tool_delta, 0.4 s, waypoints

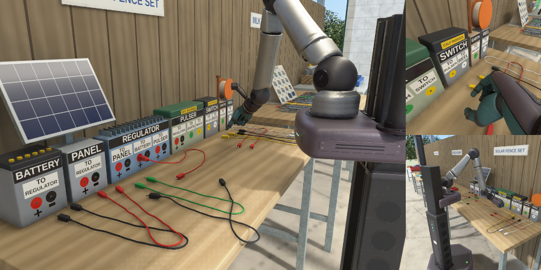R 112 342 1342, -58 81 12, 20 0 98, 14, tips 15 26 124, 15 68 125, 6 43 74, -10 40 66, -21 39 60. Base. Camera 425, 0 27 96, 100 0 0

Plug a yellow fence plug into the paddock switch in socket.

R470589504502498497499t501501500i500500500m500500500r500500500l501500500 B500500500
